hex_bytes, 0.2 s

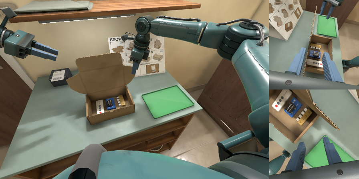R 3 335 481, -18 98 1, 29 5 96, 39. L -326 220 420, 78 57 25, 31 0 -95, 37. Base. Head -18 45. Camera 563, 0 71 71, 100 0 0

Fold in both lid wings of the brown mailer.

84E94E78A8F7A10465A557F87F58AB800800800A9F800800800800800
